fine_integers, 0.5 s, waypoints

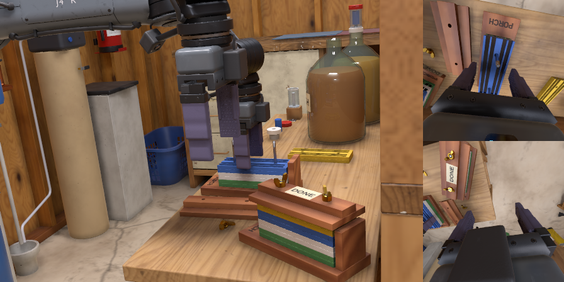R 262 -291 942, 0 0 -100, 0 -100 0, 94. L 188 61 799, 0 0 -100, 4 100 0, 72. Base. Camera 495 -854 1111, -38 89 -27, 93 36 -10
26212,-29136,94229,-31410,-2,8,9400,18842,6101,79882,-569,-31402,20,7217,0,0,0

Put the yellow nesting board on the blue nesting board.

26214,-29115,94224,-31410,9,7,9400,20775,9982,82291,-9011,-30114,39,7217,-12,2,0
